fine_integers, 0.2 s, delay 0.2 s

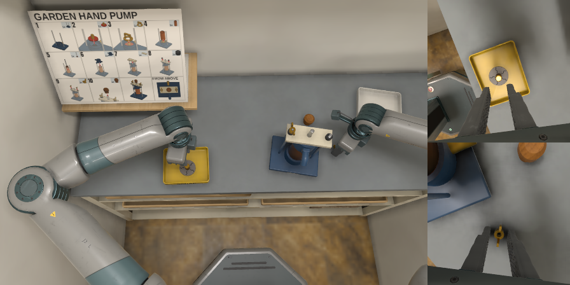R 584 -290 816, 0 0 -100, 76 -65 0, 32. L 530 253 936, 0 0 -100, 98 -18 0, 32. Base. Camera 208 165 1916, 35 -1 -94, -2 -100 0
58425,-28990,81582,28545,13119,5,3181,52953,25260,93649,24117,20084,-26,3167,0,0,0

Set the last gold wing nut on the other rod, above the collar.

58404,-28900,82282,28439,13373,-27,781,52956,25261,93649,24108,20079,-45,3167,2,3,1
